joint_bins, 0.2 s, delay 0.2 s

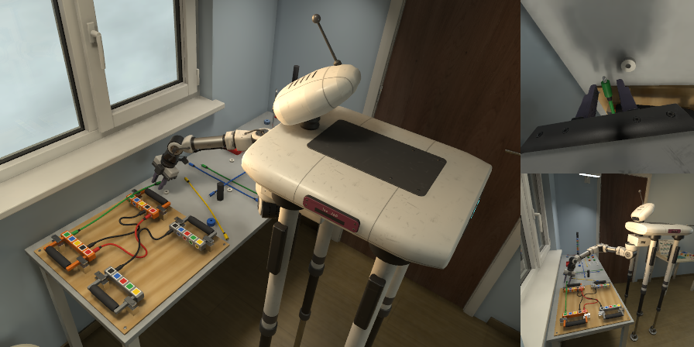R joints 54 89 -103 86 -87 53 122, 870 -56 46, 33 26 -91, -94 7 -32, 34. Torso joints 579. Base. Camera -239 837 1155, 44 -67 -60, -80 -59 7

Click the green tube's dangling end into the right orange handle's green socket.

128 128 128 128 128 128 128 1 128 128 128 128
